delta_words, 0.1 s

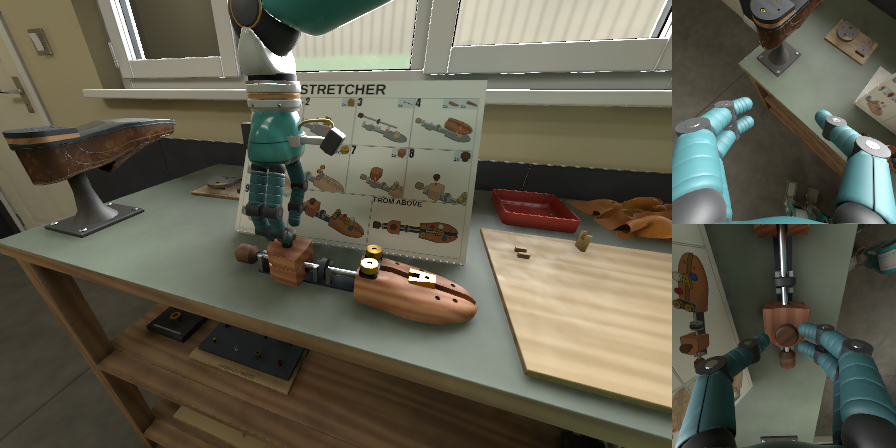R -70 169 325, 0 100 -1, -29 -1 -96, 31, tips 0 -25 146, 12 24 147, -12 23 147. L -395 -6 263, -23 79 58, 93 0 37, 69, tips 0 44 145, 12 -43 147, -12 -43 147. Base. Head -7 28. Camera 254, 0 46 89, 100 0 0

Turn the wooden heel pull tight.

R left 1 ccw 24 open 1t500500500i500500500m500500500 L right 0 open 1t500500500i500500500m500500500 B500500500 E500500
